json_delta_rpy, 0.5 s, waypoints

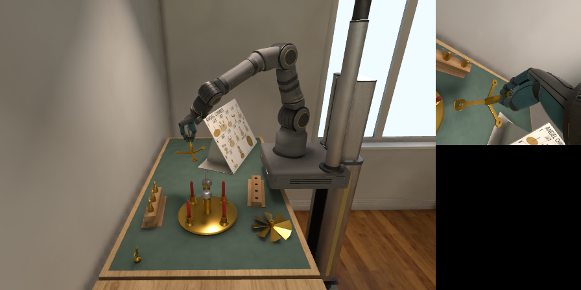R 484 127 1052, -7 -15 -99, 89 -46 0, 3, tips 13 30 104, 20 44 105, 6 47 105. Base. Camera 364 1015 1414, 1 -92 -40, -100 -1 -1

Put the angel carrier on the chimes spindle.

{"arm": {"position": {"x": -66.6, "y": 135.7, "z": 33.0}, "rotation": {"roll": 0.2, "pitch": 0.3, "yaw": 11.6}, "grip": 0.00, "thumb": {"thumb_x": 1.0, "thumb_y": 11.2, "thumb_z": -3.6}, "index": {"index_x": -1.7, "index_y": -6.0, "index_z": -2.5}, "middle": {"middle_x": -0.7, "middle_y": -7.1, "middle_z": -3.2}}, "base": {"forward": -0.1, "left": 0.1, "turn_left": 0.0}}
